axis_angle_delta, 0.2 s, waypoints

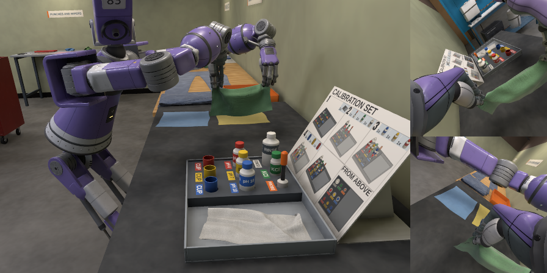R 445 118 235, 1 0 -100, -32 95 0, 0, tips 14 38 125, 21 51 126, 1 52 126, -13 47 121. L 636 187 235, 0 0 -100, -33 94 0, 0, tips 15 -44 124, 23 -50 126, 7 -51 125, -13 -47 122. Base. Camera 773 -1040 480, -29 89 -36, 95 30 -3

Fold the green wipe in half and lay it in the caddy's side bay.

right position: -0.6 -1.8 1.6; rotation: -0.11 -0.02 0.99 0.5; thumb: 0.7 4.6 -2.8; index: -0.3 -2.7 -1.5; middle: 0.4 -1.5 -0.9; ring: 0.0 0.0 0.0
left position: -0.7 -1.8 1.6; rotation: -0.79 0.32 -0.53 0.2; thumb: 0.6 -4.1 -2.6; index: -0.5 2.6 -1.4; middle: -0.2 1.2 -0.6; ring: 0.0 0.0 0.0
base: 0.0 0.0 0.0
